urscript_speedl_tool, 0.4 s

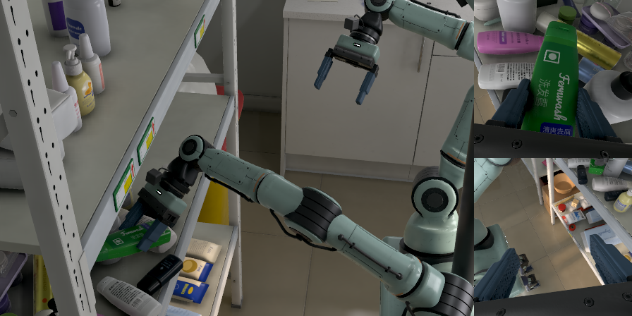R 219 822 1324, -44 67 -60, -86 -11 50, 94. L -239 1006 1046, -62 60 -50, -64 -1 77, 59. Camera 1112, -1 61 79, 100 2 0

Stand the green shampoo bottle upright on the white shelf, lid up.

speedl(in_tool([0.006, 0.040, 0.046, 0.07, 0.05, 0.17]), a=5) # right
rq_move(0) # right
speedl(in_tool([-0.038, 0.005, -0.147, -0.59, 0.11, 0.27]), a=5) # left
rq_move(109) # left
